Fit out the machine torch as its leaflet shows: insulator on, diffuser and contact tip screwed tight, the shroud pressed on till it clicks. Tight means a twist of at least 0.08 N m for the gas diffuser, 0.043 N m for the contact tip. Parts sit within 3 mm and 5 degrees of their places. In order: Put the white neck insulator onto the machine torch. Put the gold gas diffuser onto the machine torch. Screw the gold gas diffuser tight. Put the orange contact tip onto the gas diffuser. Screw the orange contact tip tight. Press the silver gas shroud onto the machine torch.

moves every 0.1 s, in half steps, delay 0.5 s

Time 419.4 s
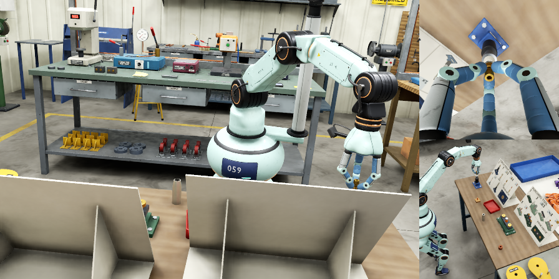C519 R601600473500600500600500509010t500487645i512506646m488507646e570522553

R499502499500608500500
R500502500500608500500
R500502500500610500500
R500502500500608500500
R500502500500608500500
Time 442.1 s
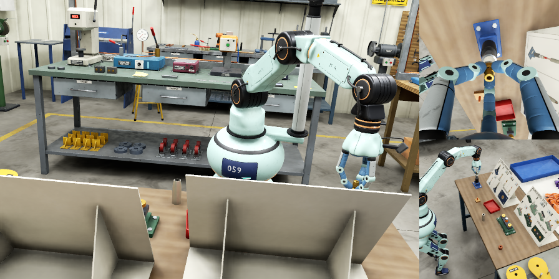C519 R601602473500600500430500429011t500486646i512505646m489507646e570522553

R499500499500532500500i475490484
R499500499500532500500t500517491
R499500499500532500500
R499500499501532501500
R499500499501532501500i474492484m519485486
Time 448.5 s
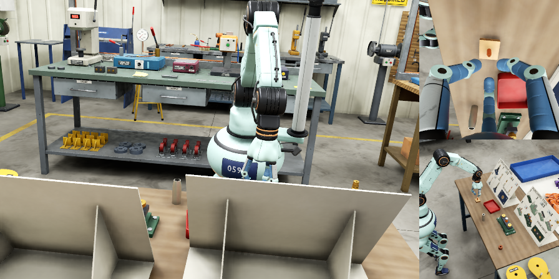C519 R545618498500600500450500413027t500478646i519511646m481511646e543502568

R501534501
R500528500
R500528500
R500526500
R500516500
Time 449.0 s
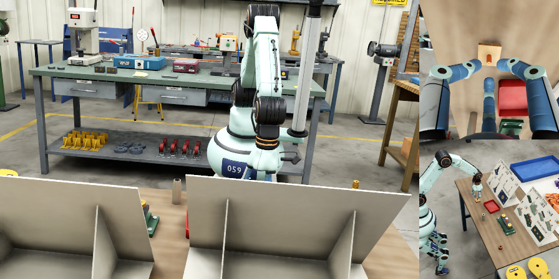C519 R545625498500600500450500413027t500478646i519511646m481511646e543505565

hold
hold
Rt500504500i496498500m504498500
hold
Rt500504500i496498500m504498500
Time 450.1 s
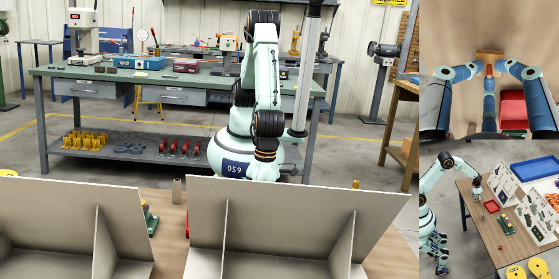C519 R545633498500600500450500413019t500482646i515509647m485509646e543509560

Rt500499500i500499500m504497500
Rt500503498i495496496m505497497
Rt500507496i490494493m509495494
Rt500509496i489494494
Ri490495495
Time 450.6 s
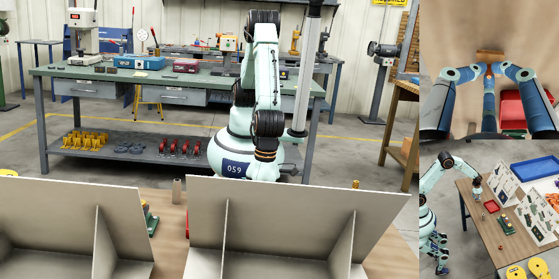C519 R545633498500600500450500413008t500488647i510506647m490506647e543509560

Rt500507497
hold
hold
R501482499
R503460497500498500500
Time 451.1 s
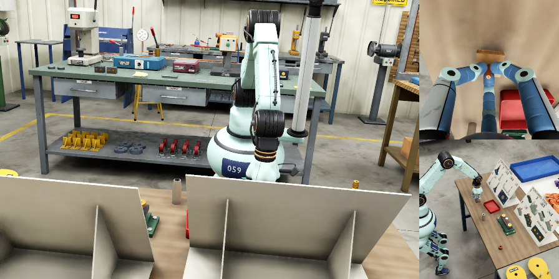C519 R545633498500600500450500413005t500489646i509505646m491505646e543509560

R513442495499488499500
R522428491499478499500
R531416488499470501500
R536408485499464501500
R538402483497464500500t500508496i488493493m510494494
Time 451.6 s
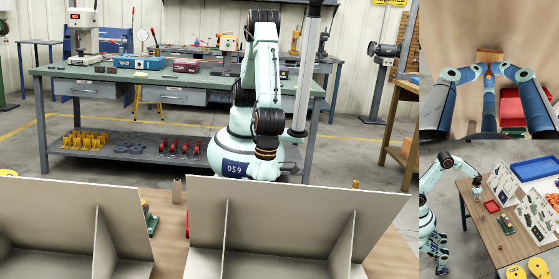C519 R545631498500600500450500413005t500489646i509505647m491505646e543508561

R539402482496464502500t500510495i487492492m511493493
R545408482496462502500m512493493
R552420477497462500500
R563438471500464500500
R571462465503464500500
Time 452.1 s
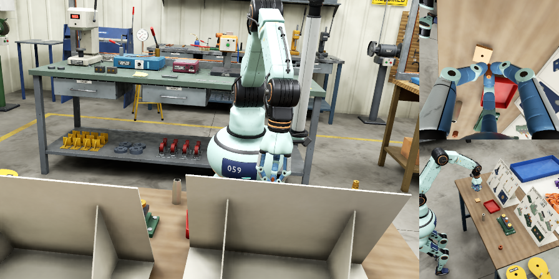C519 R553609495500600498474498403005t500489646i509505647m491505646e546501569

R577482462503464500500
R579496462503462500500
R584502463504462501500
R585506462504464501500
R579510462503468500500i488493493m510494494
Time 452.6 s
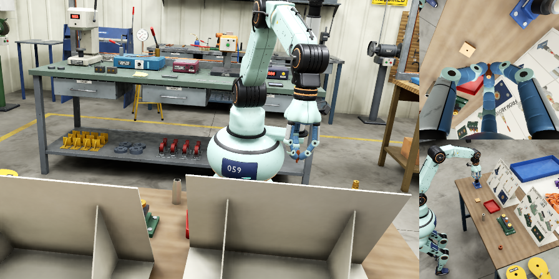C519 R567587488500600496509496400005t500489646i509505646m492505646e550498574

R572510467501470499500i487492492m511493493
R557508474500476500500t500508495i489493493m509494494
R539506482499484499500t500510495i488492492m511493493
R518504490499492499500t500508496i489493493m510494494
Rt500507497i491494495m507496496
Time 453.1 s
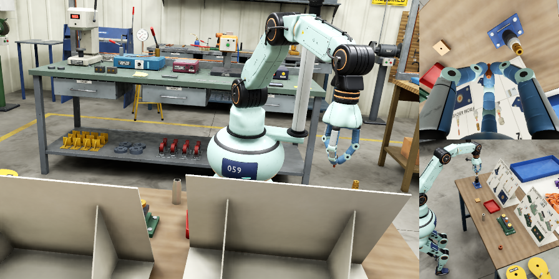C519 R590586478500600500542500409005t500489646i509505646m492505646e561509562

hold
hold
R501506501
R501514501
R501514501
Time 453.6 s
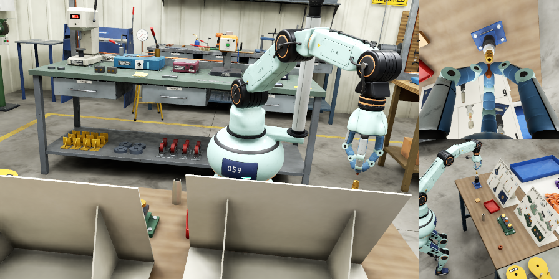C519 R601588473500600500557500418005t500489646i509505646m491505646e569521554

R500512500
R500510500
R500508500
R500506500
R500508500
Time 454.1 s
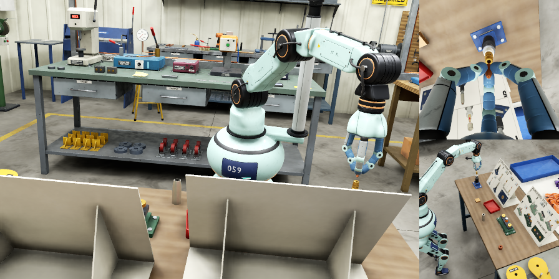C519 R601590473500600500556500417005t500489646i509505647m491505646e569521554

R500508500
R500506500
hold
hold
hold
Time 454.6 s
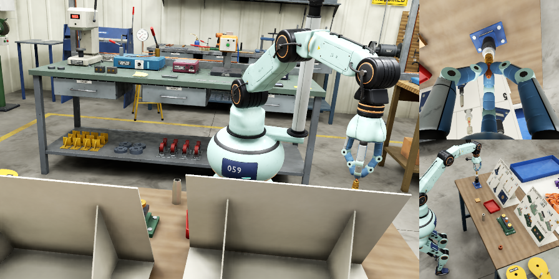C519 R601592473500600500556500417005t500489646i509505647m491505646e569521554

Rt500507496m509494494
R501502501t500508495i489493493m510493493
Rt500507496i491493494m509494494
R499504501t500508496i490493493m510494494
Rt500509496i489492493m512493493
R500500500i488492493
hold
Rt500510495
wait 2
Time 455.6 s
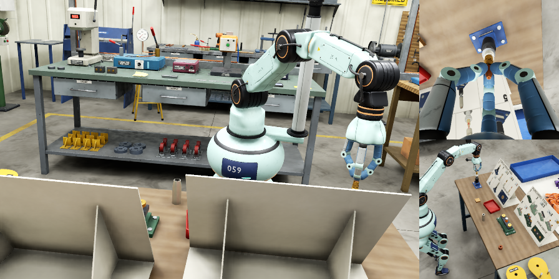C519 R601594473500600500556500417005t500489645i509505646m491505646e569521554

hold
R500500500500544500500t500506497i492494495m508495496
R500500500500586500500
R500502500500602500500t500507496i491493494m509494495
R500502500500602500500t500508496i489493494m510493494
R500500500500604500500t500509495i488492493m511493493
R500500500501604499500t500510495i487492492m512493493
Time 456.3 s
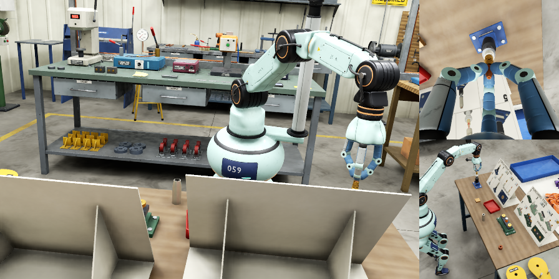C519 R601594473500600500553500415005t500489646i509505646m491505646e569521554

R499502499501604499500
R499502499500604500500
R500500500500602500500
R499502501500604500500
R497502500500604500500
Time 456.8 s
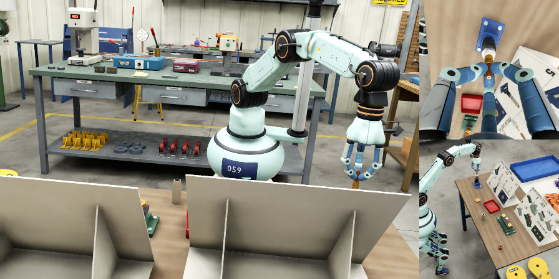C519 R601594473500600500452500412005t500489646i509505646m491505646e569521554

R497500500500602500500
R497502500500602500500
R497502500501602499500
R499502501503602500500
R497502500501594501500
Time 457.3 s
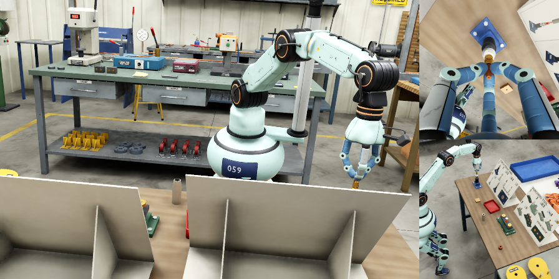C519 R601594473500600500402500482005t500489646i509505646m492505646e569521554

R497502500500562500500
hold
hold
hold
R500500500500500500500
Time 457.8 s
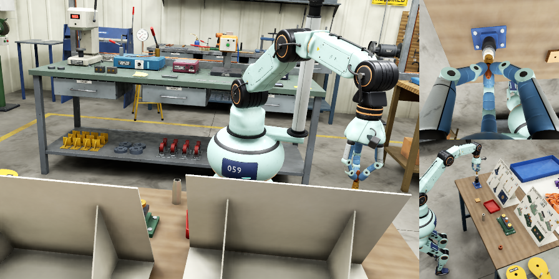C519 R601594473500600500430500571005t500489646i509505646m491504646e569521554

hold
hold
hold
R500500500500500500500
hold
hold
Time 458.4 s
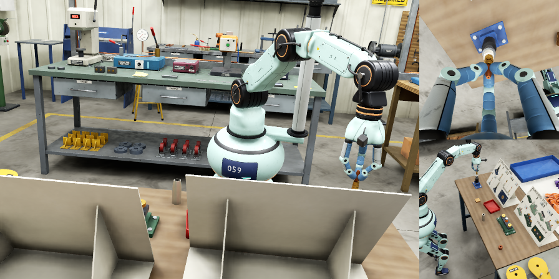C519 R601594473501600499444501583005t500489646i509505646m491505646e569520554

hold
Rt500508496i492495495m508495495
R497502500501498501500t500502499i498498499m502498499
R499502499501496501500t500499500i501501500m499501500
R500502500500488500500t500497500i503502500m497502500
R500502500500452500500t500495500i505503500m495503500
R500500500499416501500t500494500i506504500m494504500
R501500499499398501500t500496500i504503500m496503500
R500500500500392500500t500499500
R500500500500392500500
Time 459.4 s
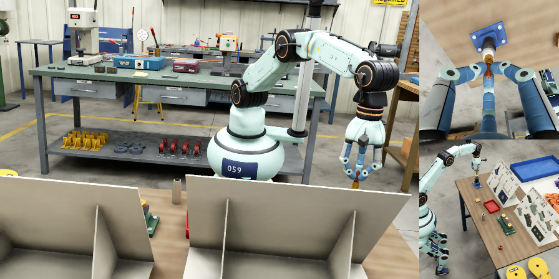C519 R601594473500600500442500581007t500487646i510505646m490505646e569521554

R500500500500390500500
R500500500500390500500
R500500500500390500500
R500500500500392500500
R500500500500390500500
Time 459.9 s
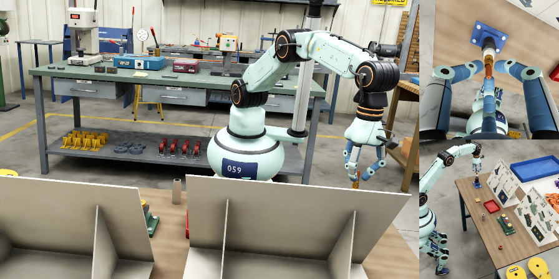C519 R601594473500600500401500510020t500482646i515509646m485509646e569521554

R500500500500390500500
R500500500500390500500
R500500500500392500500
R500500500500390500500
R500500500500390500500
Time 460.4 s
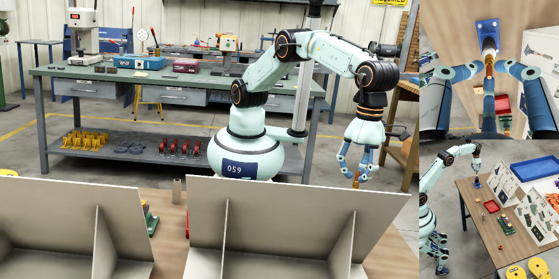C519 R601594473500600500441500419020t500482646i515509646m485509646e569521554

R500500500500390500500
R500500500500390500500
R500500500500392500500
R500500500499390501500
R500500500499390501500
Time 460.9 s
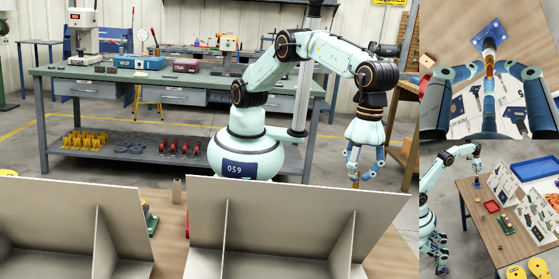C519 R601594473500600500549500413020t500482646i515509646m485509646e569521554

R500500500500392500500
R500500500500390500500
R500500500500390500500
R500500500500392500500
R500500500500390500500
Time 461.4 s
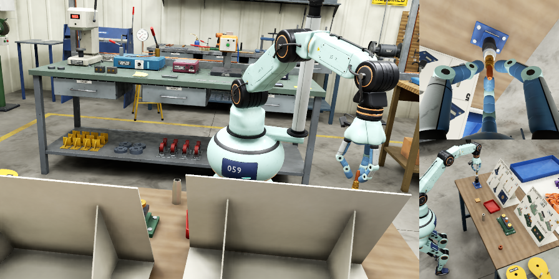C519 R601594473500600500599500488020t500482646i515509646m485509646e569521554

R500500500499390499500
R500500500499390499500
R500500500499398501500
R500500500499436501500
R500500500500478500500
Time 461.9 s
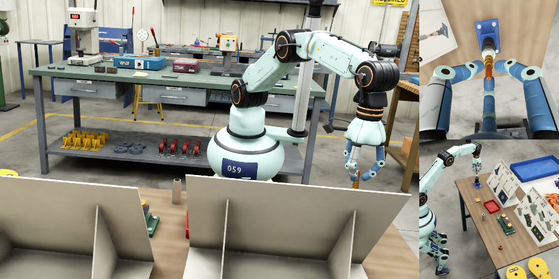C519 R601594473500600500560500580020t500482646i515509646m485509646e569521554

hold
hold
Rt500504500i497498500m503498500
hold
Ri497498500
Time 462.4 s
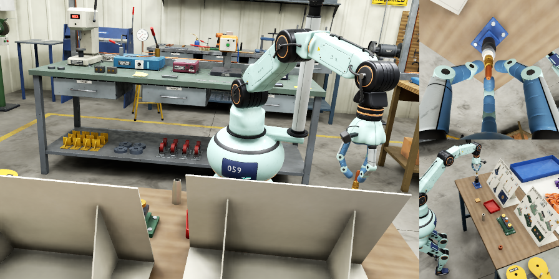C519 R601594473500600500484500599020t500482646i515509646m485509646e569521554

Rt500504500i496497500m504498500
Rt500504500
Ri496498500m504498500
Rt500499500i496498500m504498500
Ri496498500m499500500
Rt500503498i498498498m503498498
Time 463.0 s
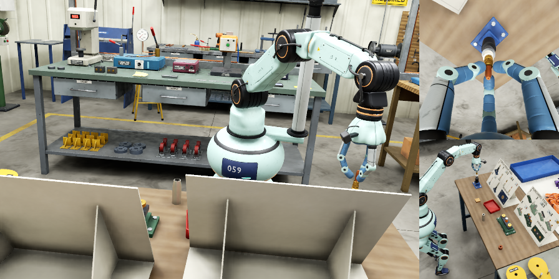C519 R601594473500600500484500599013t500486646i512508646m487507646e569521554

Rt500507498i494496496m507496496
R501500499500508500500t500508497i493496495m508496495
R500500500500546500500m508496496
R500500500500588500500
R500500500500606500500i492496495m507495496
R500500500500608500500t500507497i491496495m508494495
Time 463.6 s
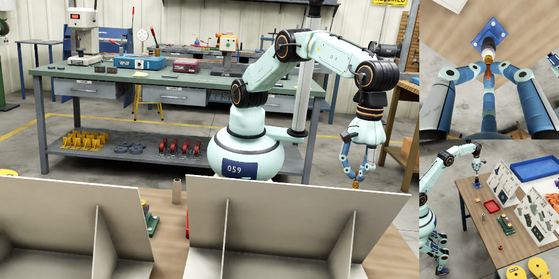C519 R601594473500600500484500599008t500487646i509505647m489506647e569521554

R500500500500610500500t500507496i490495494m509493494
R500500500500608500500t500508496i489495494m510492494
R500500500500610500500
R500500500501608499500
R500500500501610499500
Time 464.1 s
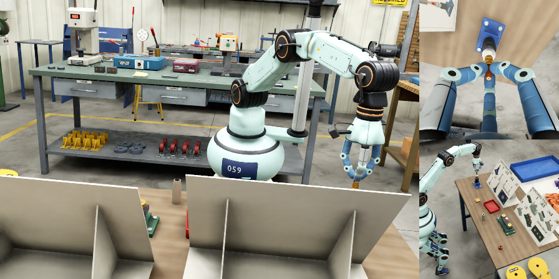C519 R601594473500600500538500593005t500489646i509505646m491507646e569521554

R499500499500610500500
R499500499500610500500
R499500499501612499500
R497500500501610499500
R497500500500608500500
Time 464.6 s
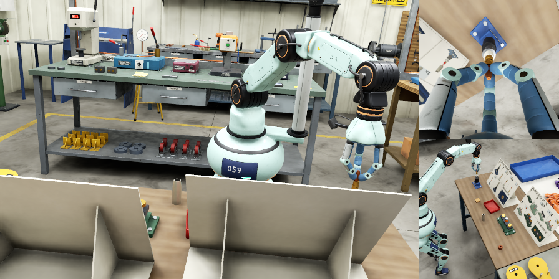C519 R601594473500600500599500514005t500490646i508505646m491506646e569521554

R499500501501610501500i489496494m509492494
R499500501500610500500
R497500500500610500500
R497500500501612499500
R497500500501610499500
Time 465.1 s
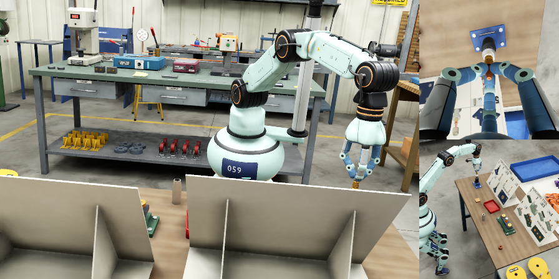C519 R601594473501600500562499421005t500490646i509505646m491507646e569521554

R499500501500610500500
R499500501500608500500
R499500501500610500500
R499500501501612501500
R499500501501610501500
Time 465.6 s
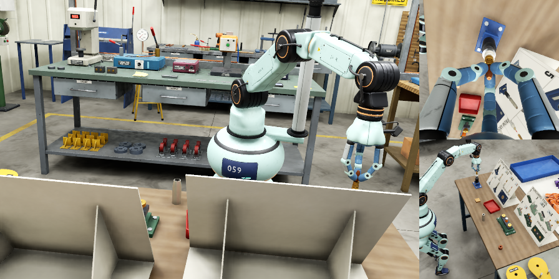C519 R601594473500600500463500407005t500490646i509505646m491507646e569521554

R499500501500610500500t501508496i488497494
R499500501500610500500
R499500501500610500500
R499500501500600500500
R500500503500562500500
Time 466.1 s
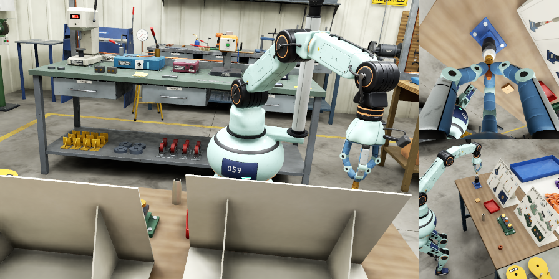C519 R601594473500600500401500485005t500489646i509505646m491506646e570521554

R500500503500524500500
hold
hold
Rt501506497i492498496m507495496
R500500500500496500500t500502499i497499499m502498499
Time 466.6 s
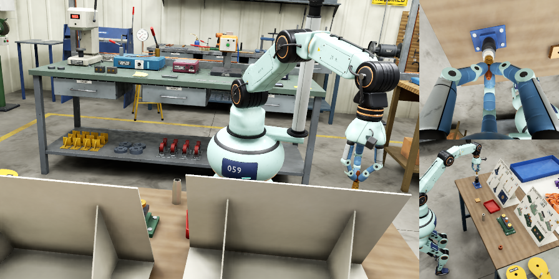C519 R601594473500600500435500576005t500489646i508505646m491506646e569521554

R500500500500494500500t500499500i501501500m499501500
R501500501500488500500t500497500i503502500m497501500
R501500501500454500500t500495500i504503500m496502500
R500500500500416500500t500494500i506504500m495503500
R500500500500396500500t500496500i505502500m496502500
R500500500500392500500
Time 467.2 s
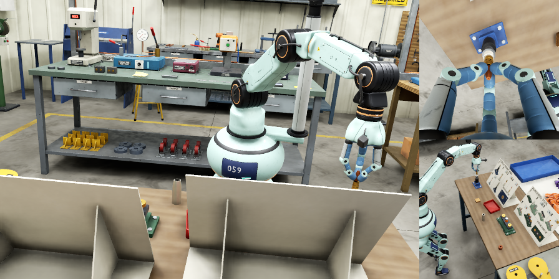C519 R601594473500600500443500582005t500489646i508505646m491506646e569521554

R500500500500390500500
R500500500500390500500
R500500500500390500500
R500500500500390500500
R500500500500392500500
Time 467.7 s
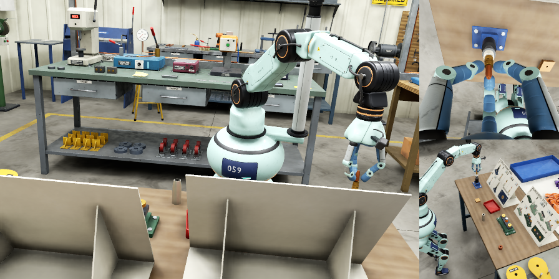C519 R601594473500600500409500540018t500482646i514509646m486509646e569521554

R500500500500388500500
R500500500500390500500
R500500500500390500500
R500500500500390500500
R500500500500390500500
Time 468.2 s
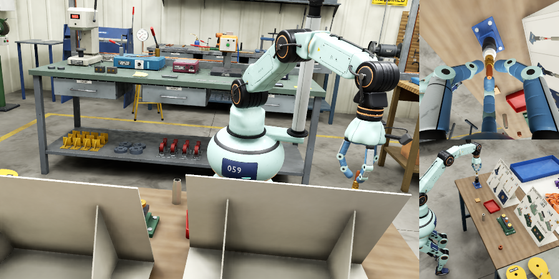C519 R601594473500600500419500442020t500482646i516509646m485509646e569521554

R500500500500390500500
R500500500500388500500
R500500500500390500500
R500500500500392500500
R500500500500390500500
